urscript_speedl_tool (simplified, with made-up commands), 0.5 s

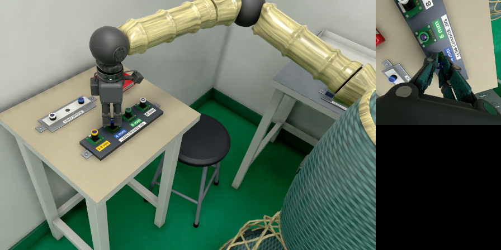R -121 625 614, 0 100 0, 19 0 -98, 13. Base. Camera 1480, 11 71 70, 99 -15 0

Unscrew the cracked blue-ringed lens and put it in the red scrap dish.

speedl(in_tool([0.000, 0.000, 0.000, 0.00, 0.01, -0.26]), a=5)
rq_move(235)
set_base([0.000, 0.000, 0.000])
